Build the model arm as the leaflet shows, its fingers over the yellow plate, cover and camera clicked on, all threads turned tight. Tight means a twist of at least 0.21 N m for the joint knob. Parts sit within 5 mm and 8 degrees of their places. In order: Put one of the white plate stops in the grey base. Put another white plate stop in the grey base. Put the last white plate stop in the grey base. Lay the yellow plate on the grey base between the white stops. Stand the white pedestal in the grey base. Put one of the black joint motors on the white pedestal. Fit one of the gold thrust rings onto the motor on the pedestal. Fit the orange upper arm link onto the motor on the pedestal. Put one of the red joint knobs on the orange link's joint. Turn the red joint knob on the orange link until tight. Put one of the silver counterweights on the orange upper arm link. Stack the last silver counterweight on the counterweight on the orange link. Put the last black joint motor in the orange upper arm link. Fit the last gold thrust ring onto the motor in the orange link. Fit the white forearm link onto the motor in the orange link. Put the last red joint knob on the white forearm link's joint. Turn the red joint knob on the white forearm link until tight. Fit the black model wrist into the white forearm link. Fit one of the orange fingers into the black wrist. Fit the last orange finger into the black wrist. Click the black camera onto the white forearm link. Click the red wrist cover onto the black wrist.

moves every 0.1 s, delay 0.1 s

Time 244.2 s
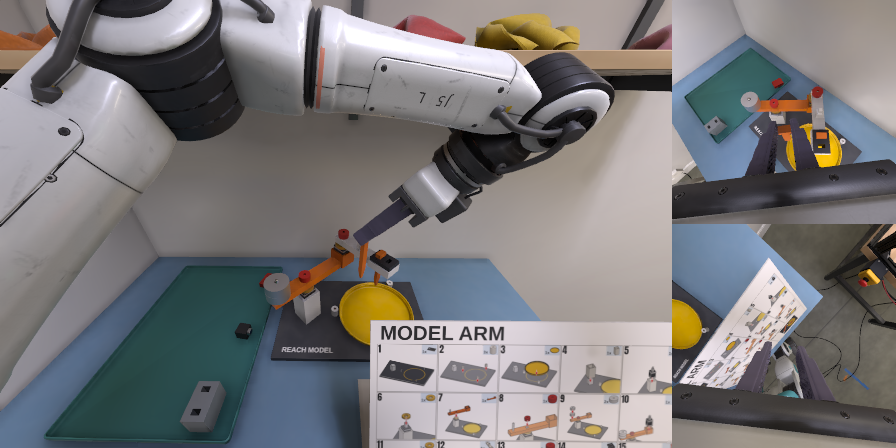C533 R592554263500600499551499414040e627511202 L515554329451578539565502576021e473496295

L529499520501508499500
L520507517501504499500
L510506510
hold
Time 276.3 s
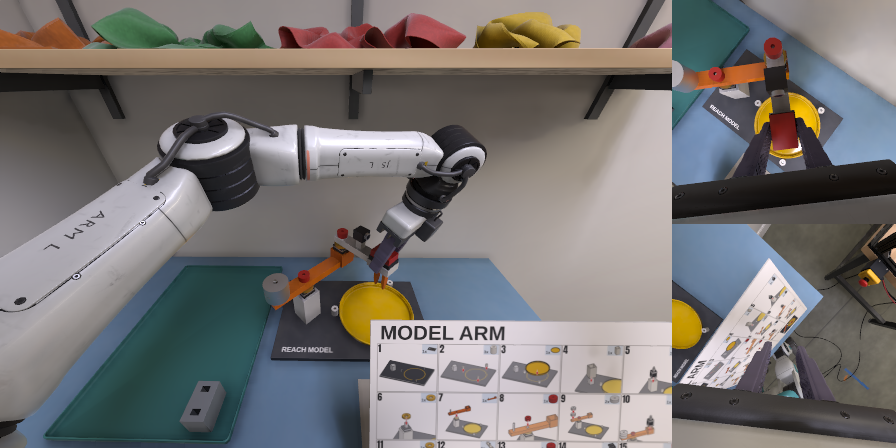C533 R592554263500600499551499414040e627511202 L525583340480595523572498569040e466519310

L495489498500500496500
hold
L503501500501499503500
L506507500501498507500
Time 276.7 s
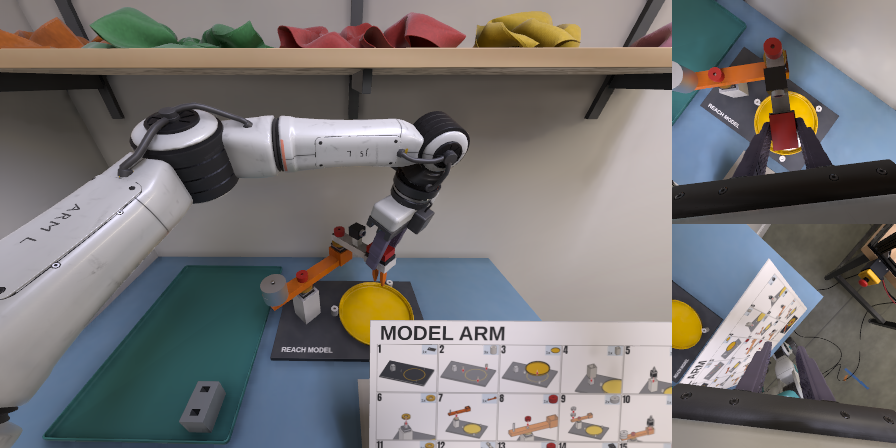C533 R592553263500600499551499414040e627511202 L523581340485596523573495568040e459517312

L506507500502498507500
L502504500503498504500
L500501499
L499501499
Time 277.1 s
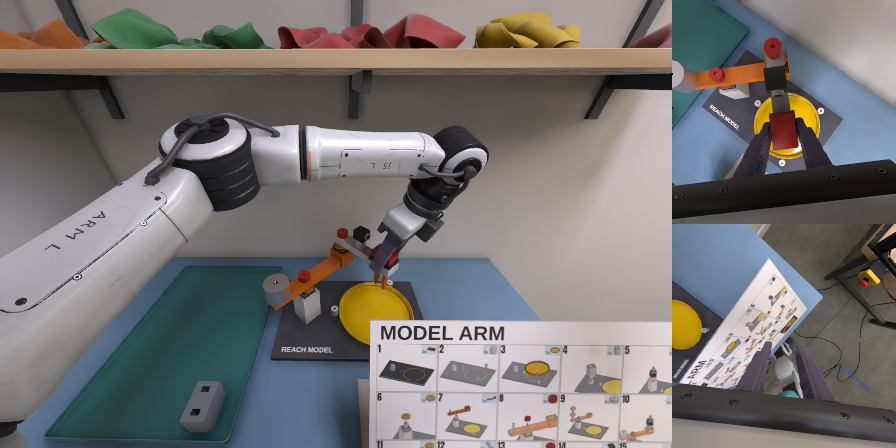C533 R592554263500600499551499414040e627511202 L525584340478594525572499569040e466519310

L500501499501499501500
hold
hold
L500499500500499500514
hold
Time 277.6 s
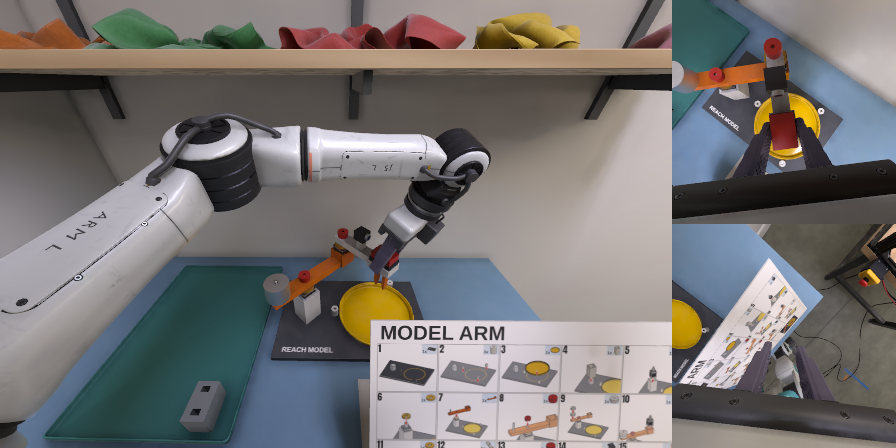C533 R592554263500600499551499414040e627511202 L525584340477594526573499569040e467519310

hold
hold
L500500499
hold
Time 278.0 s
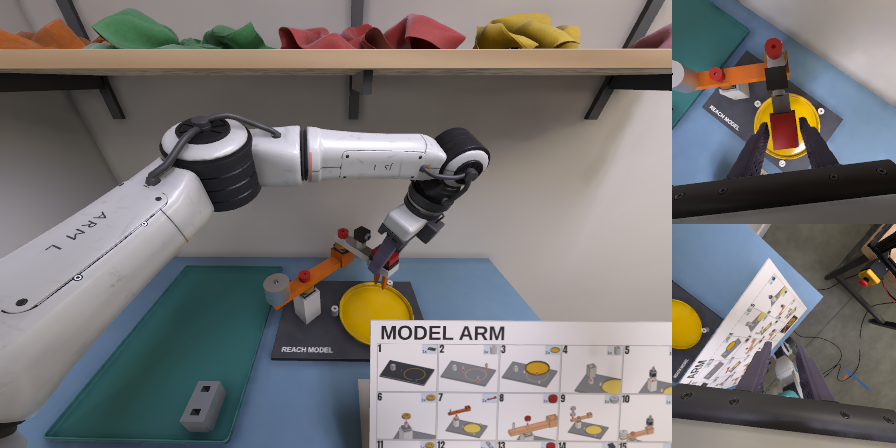C533 R592554263500600499551499414040e627511202 L525584340477594525572499569054e467519310

hold
hold
L504496496
L509491491
